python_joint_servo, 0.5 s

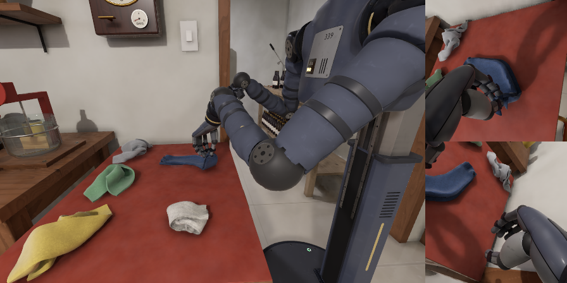R joints -13 34 6 141 18 -90 16, 382 -322 918, 0 -18 -98, 100 0 0, 32, tips 15 24 124, 21 71 125, 4 70 126, -12 71 121, -28 73 110. L joints 43 5 -69 100 29 -83 32, 418 -117 867, -10 11 -99, -70 70 15, 0, tips 15 -42 123, 21 -58 125, 4 -56 124, -12 -53 122, -27 -55 109. Torso joints 734. Base. Camera 417 548 1161, -1 -94 -35, -100 2 -3
right.servo_j([-0.235, 0.589, 0.106, 2.460, 0.312, -1.564, 0.280])
right.gripper.move(0.032)
right.move_thumb(0.015, 0.024, 0.124)
right.move_index(0.021, 0.071, 0.125)
right.move_middle(0.004, 0.070, 0.126)
right.move_ring(-0.012, 0.071, 0.121)
right.move_little(-0.028, 0.073, 0.110)
left.servo_j([0.750, 0.093, -1.212, 1.740, 0.498, -1.449, 0.550])
left.gripper.move(0.000)
left.move_thumb(0.015, -0.042, 0.123)
left.move_index(0.021, -0.058, 0.125)
left.move_middle(0.004, -0.056, 0.124)
left.move_ring(-0.012, -0.053, 0.122)
left.move_little(-0.027, -0.055, 0.109)
torso.move(0.734)
base.move(0.000, 0.000, 0.000)

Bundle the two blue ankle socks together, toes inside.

right.servo_j([-0.236, 0.589, 0.107, 2.460, 0.314, -1.565, 0.280])
right.move_thumb(0.015, 0.023, 0.124)
right.move_middle(0.004, 0.070, 0.125)
right.move_little(-0.027, 0.073, 0.110)
left.servo_j([0.766, 0.060, -1.200, 1.700, 0.508, -1.478, 0.563])
left.gripper.move(0.001)
left.move_thumb(0.016, -0.051, 0.120)
left.move_index(0.021, -0.052, 0.123)
left.move_middle(0.004, -0.055, 0.124)
left.move_ring(-0.012, -0.052, 0.122)
left.move_little(-0.027, -0.054, 0.109)
